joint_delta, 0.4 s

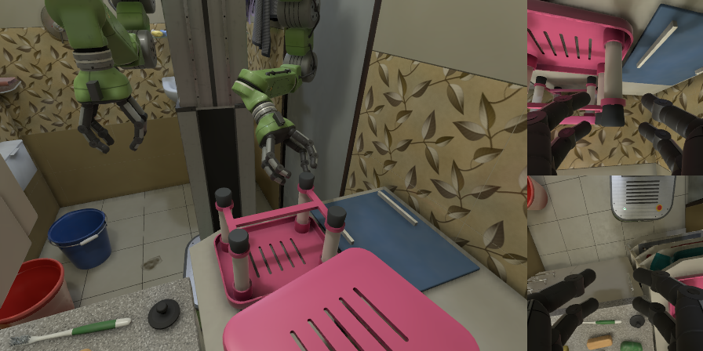R joints 1 -60 88 90 105 165 13, 333 -203 233, 1 0 -100, 0 100 0, 39, tips 18 -28 147, 18 27 146, -18 27 146, -18 -27 146. L joints -41 -42 17 122 105 86 132, 391 169 152, 77 30 -57, -35 94 2, 55, tips 18 36 147, 18 -35 147, -18 -35 147, -18 36 147. Torso joints 839. Base. Camera 901 2 487, -82 15 -55, 18 98 -1

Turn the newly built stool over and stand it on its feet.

R500500499501500500500501t500500500i500501500m500501500r500499500 L294680387192066750797501t500500500i500500500r500500500 B500500500
